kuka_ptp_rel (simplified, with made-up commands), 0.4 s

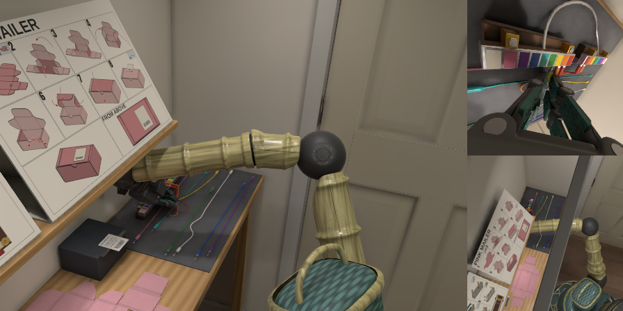R joints 150 15 44 92 -64 -102 21, 719 -161 38, 9 -66 -75, 36 -68 64, 7. Torso joints 99. Base. Camera -118 454 763, 60 -64 -48, -70 -71 6

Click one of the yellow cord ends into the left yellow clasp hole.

PTP_REL {A1 0.01, A2 0.00, A3 0.01, A4 -0.16, A5 0.20, A6 0.28, A7 0.33}
GRIP(13.0)
